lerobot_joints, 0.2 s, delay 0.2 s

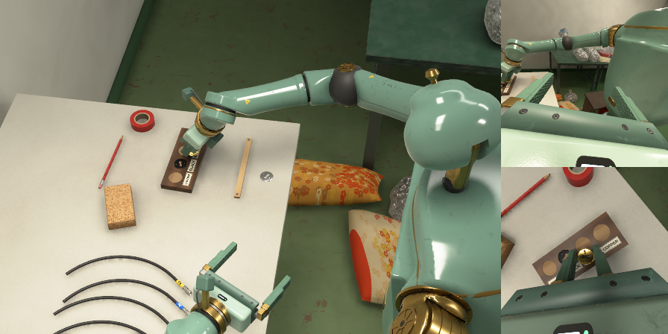R joints 75 35 -74 63 -150 75 30, 687 -322 41, 44 -13 -89, -32 -95 -2, 31. L joints 41 43 -24 108 -73 96 -94, 391 126 286, -34 -94 -7, -94 35 -4, 110. Torso joints 296. Camera 156 936 1564, 19 -62 -76, -96 -28 -1
{"right_j1.pos": 74.8, "right_j2.pos": 34.7, "right_j3.pos": -73.5, "right_j4.pos": 62.8, "right_j5.pos": -150.0, "right_j6.pos": 74.9, "right_j7.pos": 30.1, "right_grip.pos": 28, "left_j1.pos": 41.4, "left_j2.pos": 42.8, "left_j3.pos": -23.6, "left_j4.pos": 107.8, "left_j5.pos": -73.0, "left_j6.pos": 96.4, "left_j7.pos": -94.1, "left_grip.pos": 100, "t1.pos": 295.9}

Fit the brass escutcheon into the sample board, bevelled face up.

{"right_j1.pos": 75.6, "right_j2.pos": 30.0, "right_j3.pos": -72.5, "right_j4.pos": 52.4, "right_j5.pos": -147.5, "right_j6.pos": 71.5, "right_j7.pos": 25.7, "right_grip.pos": 23, "left_j1.pos": 41.4, "left_j2.pos": 42.8, "left_j3.pos": -23.6, "left_j4.pos": 107.8, "left_j5.pos": -73.0, "left_j6.pos": 96.4, "left_j7.pos": -94.1, "left_grip.pos": 100, "t1.pos": 295.9}
